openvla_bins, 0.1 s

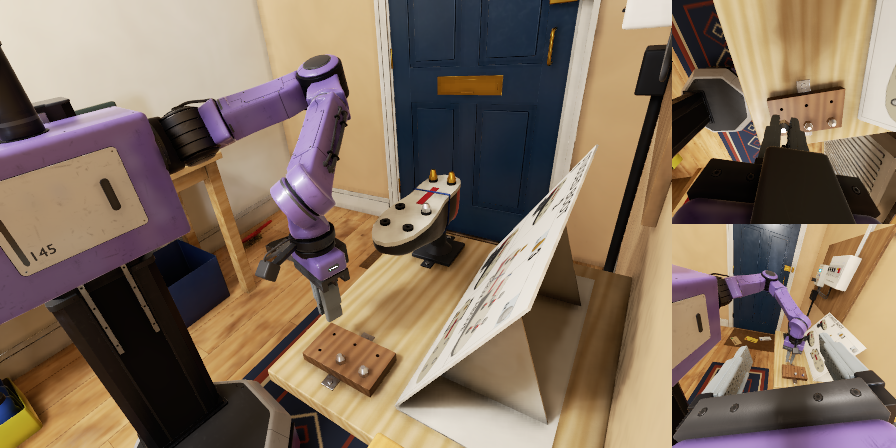R -341 -2 340, 68 -32 66, 65 -15 -75, 94. L -11 142 627, 17 87 46, 53 31 -79, 14. Camera 1293, -14 -85 -50

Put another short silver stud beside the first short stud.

128 128 128 128 128 128 255 128 119 122 112 101 108 26
